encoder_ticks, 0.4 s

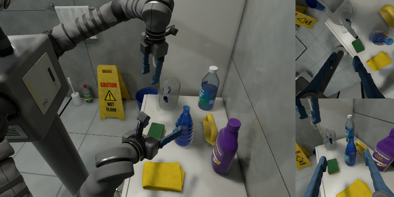R joints 22 36 -6 126 -128 84 -48, 522 -132 221, 48 78 -39, 87 -48 10, 110. L joints 109 16 -86 84 -126 144 47, 490 55 307, -12 15 -98, 53 -83 -19, 50. Camera 498 -550 711, -3 76 -65, 100 0 -5
2303,2454,1975,3478,594,3001,1507,110,3285,2231,1065,3005,614,3685,2582,50

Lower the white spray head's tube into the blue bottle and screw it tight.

2198,2332,1957,3492,423,2875,1607,110,3370,2122,890,2967,555,3668,2917,50
